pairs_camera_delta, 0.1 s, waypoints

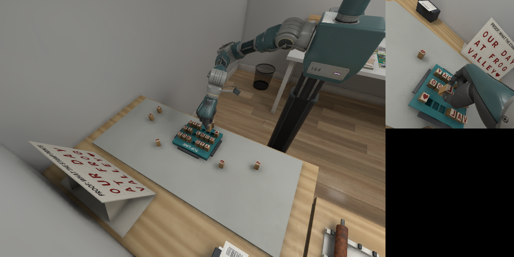R 77 -16 860, 5 68 73, -52 64 -56, 6, tips 15 33 124, 16 63 125, 6 45 63, -10 42 56, -22 41 51. Base. Camera 1572, -4 -67 -74

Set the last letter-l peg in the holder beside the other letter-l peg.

position x=-23 y=-11 z=+53 rotation rx=+0.5 ry=+0.1 rz=+0.3 grip=-6 thumb thumb_x=+1 thumb_y=+11 thumb_z=-3 index index_x=+1 index_y=-10 index_z=-3 middle middle_x=+0 middle_y=+0 middle_z=+0 ring ring_x=-1 ring_y=+2 ring_z=-1 little little_x=+1 little_y=-1 little_z=+0 | base forward=+0 left=+0 turn_left=+0.0
